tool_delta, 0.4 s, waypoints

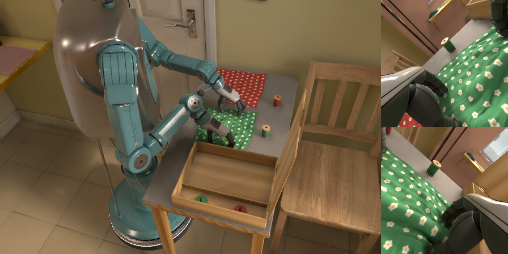R 44 979 866, 1 100 0, 91 -1 -42, 58, tips 15 10 124, 21 83 126, 4 83 125. L 99 979 1047, 1 100 0, -96 1 29, 58, tips 15 -10 124, 21 -83 126, 4 -83 125. Base. Camera 993, -5 71 70, 100 7 0

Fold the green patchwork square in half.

R499499504501499500483t500505500i500494500m500497500 L500501503499500500481t500495500i500506500m500505500 B500500500
